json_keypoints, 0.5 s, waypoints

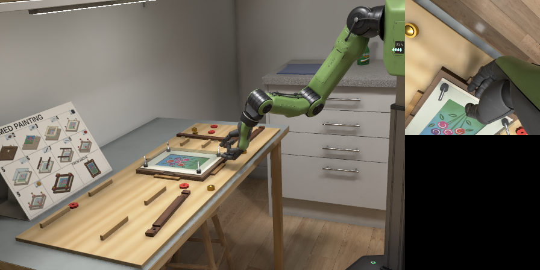R 498 -474 93, 38 -86 -34, -5 34 -94, 22, tips 16 46 122, 25 82 125, 7 83 127, -10 40 66. Base. Camera 1622 693 648, -63 -71 -30, -73 68 -7
{"arm": {"points": [452.5, -370.1, 133.5, 499.0, -480.8, 112.8, 496.8, -466.4, 73.6], "thumb": [16.0, 45.6, 122.0], "index": [24.9, 82.2, 125.1], "middle": [7.1, 82.6, 127.0], "ring": [-9.9, 40.3, 65.7]}, "base": [0.0, 0.0, 0.000]}

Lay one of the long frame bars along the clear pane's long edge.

{"arm": {"points": [451.5, -364.3, 181.8, 497.1, -475.9, 163.6, 493.9, -461.9, 122.2], "thumb": [15.1, 43.2, 123.5], "index": [24.9, 82.1, 124.6], "middle": [7.1, 83.2, 126.9], "ring": [-9.9, 40.3, 65.8]}}
